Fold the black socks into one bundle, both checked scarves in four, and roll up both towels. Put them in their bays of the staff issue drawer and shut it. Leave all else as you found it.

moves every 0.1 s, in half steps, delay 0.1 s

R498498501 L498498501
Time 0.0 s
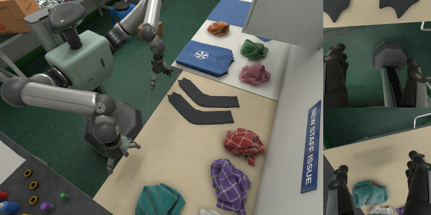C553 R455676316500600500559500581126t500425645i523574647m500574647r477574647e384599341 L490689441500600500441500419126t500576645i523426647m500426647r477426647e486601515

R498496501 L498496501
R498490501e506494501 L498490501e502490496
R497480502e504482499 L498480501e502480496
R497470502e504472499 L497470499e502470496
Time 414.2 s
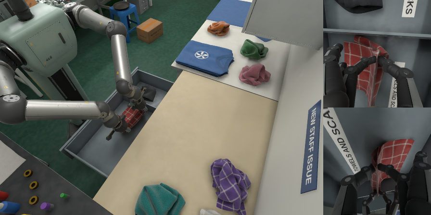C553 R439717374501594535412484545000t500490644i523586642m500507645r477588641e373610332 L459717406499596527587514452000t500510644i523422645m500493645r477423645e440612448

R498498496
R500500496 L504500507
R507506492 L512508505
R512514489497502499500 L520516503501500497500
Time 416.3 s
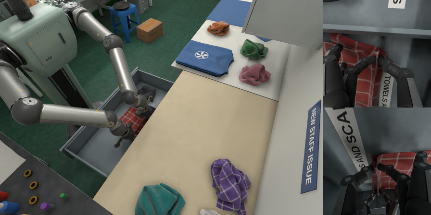C553 R448731370508594532412492546000t500490644i523586642m500507645r477588641e378620337 L468732401505597525587508452000t500510644i523422645m500493645r477423645e433625441

R496498493t500516492i500504497m500476487r500503498 Lt500484492i500494497m500524487r500494497
Rt500506497i500510493m500491496r500510493 L507498512t500494497i500484491m500509496r500484491
R498496492t500494501i500514489m500506502 L507496512t500506501i500482489m500493501r500484491
Rt500492501m500509502 Lt500508501i500484489m500491502r500487492
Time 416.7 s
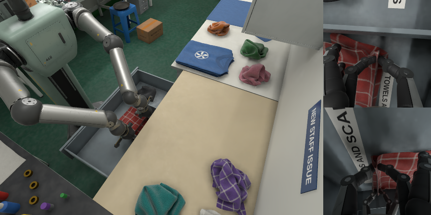C553 R448731370508595532412492546000t500490644i523590639m500507645r477591639e378620337 L468732401505597525587508452000t500510644i523417642m500493645r477417643e433625441

Rt500492501i500507494m500510502r500506495 L506498511t500508501i500489492m500490502r500488491
Rt500495501m500506501r500506495 L500498504500500500500t500505501i500493494m500494502r500490492
Rt500498500i500504496m500502500 Li500495496m500498501
Rt500499500i500502498m500501500r500503497 L497498504t500502500m500498500
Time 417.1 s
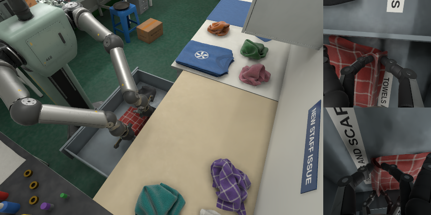C553 R448731368508595531412492547015t500483645i523601631m500516647r477600632e377620337 L470731403505597525587508452015t500517645i523400631m500484647r477401632e434625442

R501496502t500497500m500503500 Lt500503500m500497500
Ri500503497 Lt500503500
Rr500503497 Lm500498500
Rr500503497 L499496503
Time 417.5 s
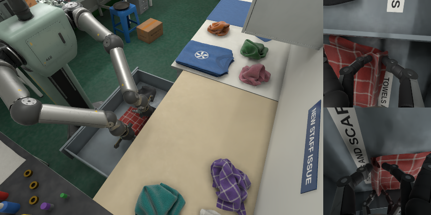C553 R448731368508595531412493547020t500481645i523600631m500518647r477600632e378620337 L470731403505597525587508452020t500519645i523397629m500482647r477397629e434625442

Rt500496500m500504500 Lt500504500m500496500
R498496501t500496500 Lt500504500
Rr500503498
hold
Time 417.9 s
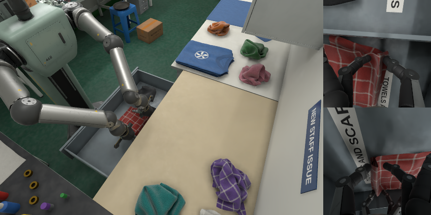C553 R448731368508595531412493547026t500478645i523601631m500521647r477600632e378620337 L470731402505597525587508452026t500522645i523397629m500479647r477397629e433625442

Rr500503497
Rt500499500 Lt500501500
Rt500496500m500504500r500501499 L497496504t500504500m500496500
R501496502t500496500 L499496503t500504500
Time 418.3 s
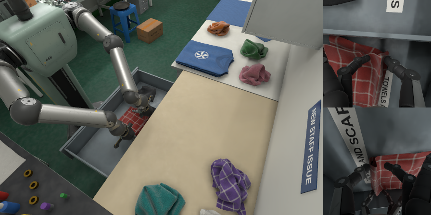C553 R448731368508595531412493547029t500476645i523601631m500523647r477602629e378620337 L470731402505597525587508452029t500524645i523397629m500477647r477397629e433625442

hold
L497498504
hold
hold
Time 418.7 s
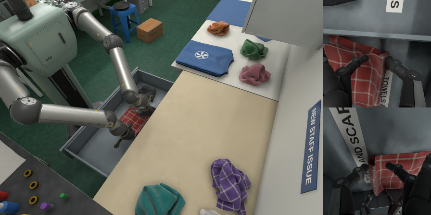C553 R448730368508595531412493547036t500472645i523601631m500526647r477603629e378619337 L470731402505597525587508452037t500528645i523397629m500474647r477397629e433625441

R498498501t500496500m500504500 Lt500504500m500496500
L499496503
hold
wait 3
R498496501t500496500m500504500 Lt500504500m500496500
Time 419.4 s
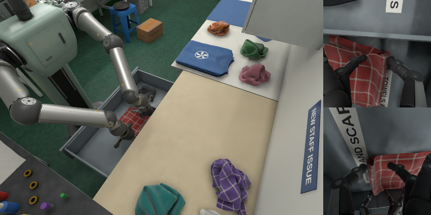C553 R448730368508595531412493547044t500468645i523601631m500530647r477603629e378619337 L470730402505597525587508452044t500532645i523397629m500470647r477397629e433625441

R500496500
Rt500496500 L497496504
R499498503
hold
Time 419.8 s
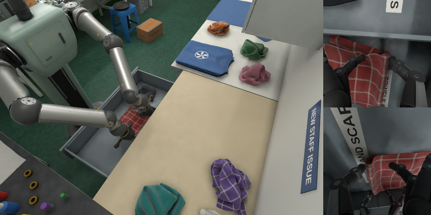C553 R448730368508595531412493547051t500465645i523601631m500534647r477603629e378619337 L470730402505597525587508452051t500535645i523397629m500467647r477397629e433625441

Lt500501500
Rt500496500m500504500 Lt500504500m500496500
R498496501 L499498503t500505500
Lt500504500
hold
R499498503
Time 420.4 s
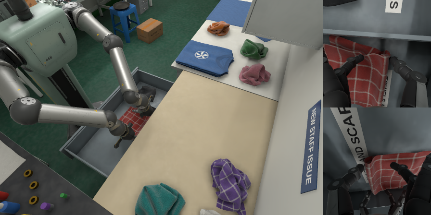C553 R448730368508595531412493547058t500461645i523601631m500537647r477603629e378619337 L470730402505597525587508452059t500539645i523397629m500463647r477397629e433625441

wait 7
L498496505
R499498503 L499498507
R500498504 L499498507
hold
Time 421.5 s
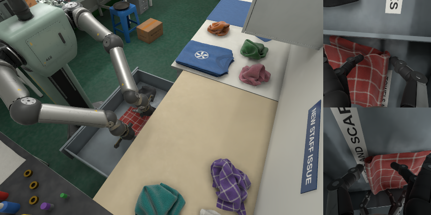C553 R448730368508595531412493547059t500461645i523601631m500537647r477603629e378619337 L470730402505597525587508452059t500539645i523397629m500463647r477397629e434625442

hold
hold
R498494501495500491500 L496494505496500493500
R496490502492500484500 L496490505492500484500
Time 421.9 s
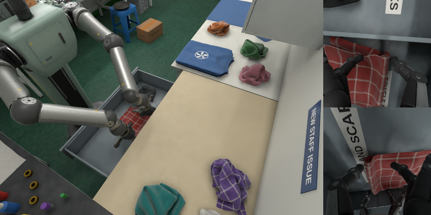C553 R449730368509595530412494547059t500461645i523601631m500537647r477603629e378619337 L470730403506597525587507452059t500539645i523397629m500463647r477397629e434625442

R496486505490500481500 L497486506490500481500
R496486505488500481500 L496488505490500481500
R496484502490500481500 L496488505490500481500
R496484502491500482500 L495488503491500482500
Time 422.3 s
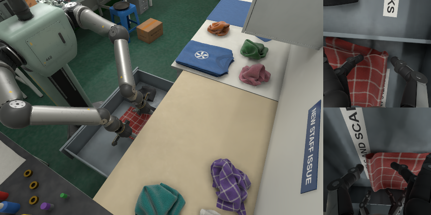C553 R448728369522595523412509547059t500461645i523601631m500537647r477603629e373617332 L470728403519596518587491452059t500539645i523397629m500463647r477397629e441618450

R491486505494500489500 L491484505493500488500
R487486509 L486484507
R481486512 L483484511
R478486514 L478486514
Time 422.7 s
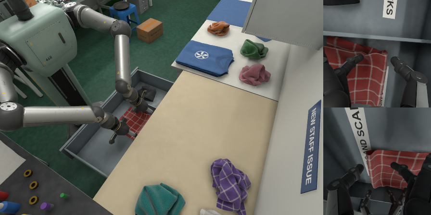C553 R446725370528594520413517546059t500461645i523601631m500537647r477603629e369615328 L468725404526595514587483453059t500539645i523397629m500463647r477397629e444614454

R473484514e492484493 L473484517
R471482518 L470482516
R473480517499498498500 L472480515
R474476516 L474478516
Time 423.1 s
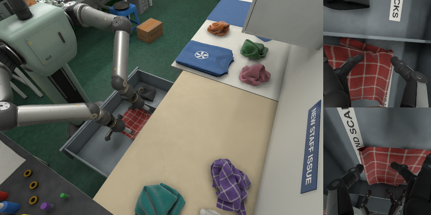C553 R441722373528594520413517546059t500461645i523601631m500537647r477603629e366612326 L462722407526595514587483453059t500539645i523397629m500463647r477397629e445611457

R478468514500500500500 L478470514
R479462511 L479462511
R480452513 L479452511
R480446513 L479444511e497448511
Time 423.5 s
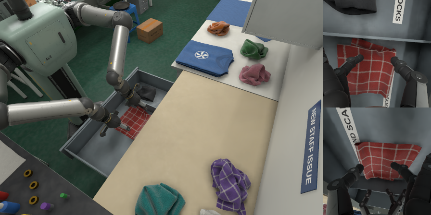C553 R436715375529594520413517546059t500461645i523601631m500537647r477603629e362608324 L457715410526595514587483453059t500539645i523397629m500463647r477397629e447606460

R483440511e485464497 L481440510e491440505
R483436511e486460499 L482436509e490442507
R487438509e486464499 L489440508e488442507
R492446506e488472499 L494446506498502501500e485444506
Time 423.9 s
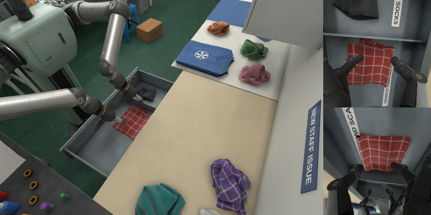C553 R432702377529594520413517546059t500461645i523601631m500537647r477603629e358600323 L454702411526595514587483453059t500539645i523397629m500463647r477397629e445594462

R496452502501510502500e491474500 L498452505496504502500
R497454499502520504500 L502454508494506501500
R495456496503522505500 L505458513492506502500
R494456492505522504500 L508458519492506502500
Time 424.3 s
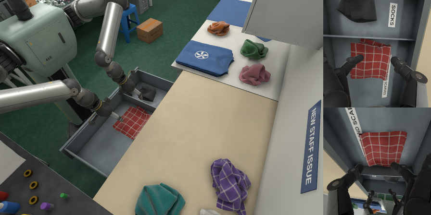C553 R431692377529594518417515554059t500461645i523601631m500537647r477603629e355594322 L454692413526596510585482450059t500539645i523397629m500463647r477397629e444584466

R492458489505524504500 L509458522492506502500
R490460485503524505500 L511458526490508503500
R491460482503524505500 L514460531490508503500
R491462480503524505500 L518462538492506502500
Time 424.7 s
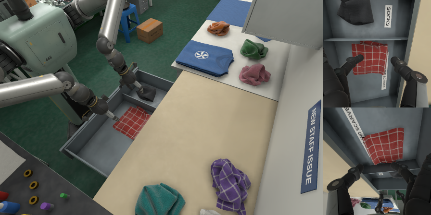C553 R429683374528595515428510568059t500461645i523601631m500537647r477603629e352590322 L456683417524597502583480447059t500539645i523397629m500463647r477397629e446578478

R491462475503522505500 L521464539492506502500
R487464471503522505500 L522466541492508502500
R488464468503524505500e478482498 L524466546492508502500
R488466468503524505500e481484499 L526466549492506502500
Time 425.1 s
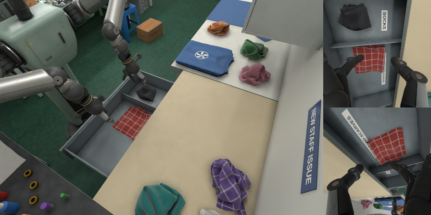C553 R427675368527595513441506580059t500461645i523601631m500537647r477603629e347587320 L461675425523597495580478444059t500539645i523397629m500463647r477397629e447575495

R489468463503524505500e480488497 L529468550492506502500
R490472460503522505500e479490495 L529470550492506502500
R489474458502522504500 L531474554492508502500
R490474460502522504500 L533474553494506501500
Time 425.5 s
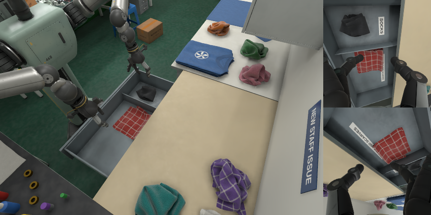C553 R425669359525596510456502590059t500461645i523601631m500537647r477603629e342584320 L468668436521597488577476441059t500539645i523397629m500463647r477397629e446574513

R494484476502514504500 L519484531496504500500
L506494511
hold
hold
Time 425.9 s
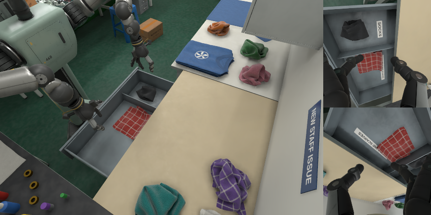C553 R424666355524597509463500593059t500461645i523601631m500537647r477603629e339583319 L472666442520597484576474440059t500539645i523397629m500463647r477397629e445576524

hold
hold
hold
L499498498
R498498501
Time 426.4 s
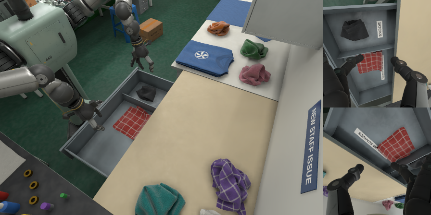C553 R424666355524597509463500593059t500461645i523601631m500537647r477603629e339583319 L471666442521597484576474440059t500539645i523397629m500463647r477397629e445576524

hold
hold
R498494501 L498494501
R498482501e503484501 L498482501e503488496
R498466501e503466501 L498466501e504472495
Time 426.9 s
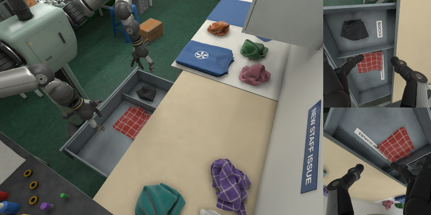C553 R424665355524597509463500593059t500461645i523601631m500537647r477603629e339583319 L472665441520597484576474440059t500539645i523397629m500463647r477397629e445576523

R498452501e503456501 L496452502e503458496
R496446502e503454501 L497448504e500454496
R498448501e504454503 L499448503e500454496
R498454501e504458503 L498454501e502458495
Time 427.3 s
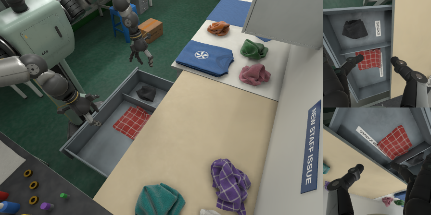C553 R424655355524597509463500593059t500461645i523601631m500537647r477603629e338574319 L471655441521597484576474440059t500539645i523397629m500463647r477397629e445567524

R498458501e503460501 L498458501e502462495
R498462501e504462500 L498462501e503462494
R498476501e506470499 L498476501e505470493
L498490501
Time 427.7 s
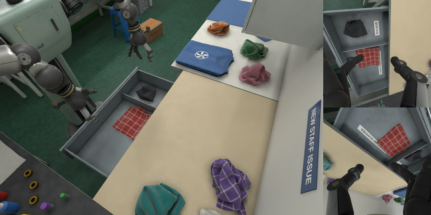C553 R424646355524597509463500593059t500461645i523601631m500537647r477603629e338565319 L472646441521597484576474440059t500539645i523397629m500463647r477397629e445558523

hold
R498498501
hold
hold
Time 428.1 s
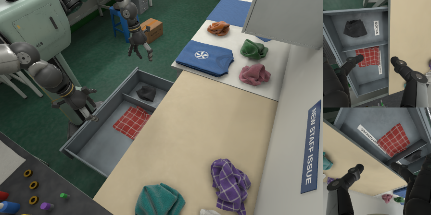C553 R425646355524597509463500593059t500461645i523601631m500537647r477603629e339563319 L472646441520597484576474440059t500539645i523397629m500463647r477397629e445556523

B501499502
B508494509
B519486521
B530478534
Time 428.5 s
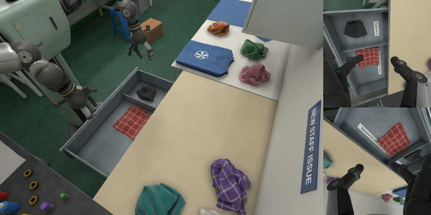C553 R427645355525596509462501592059t500461645i523601631m500537647r477603629e341563318 L472645443521596484577474442059t500539645i523397629m500463647r477397629e445556523

B538472544
B546467552
B550465556
B552464559
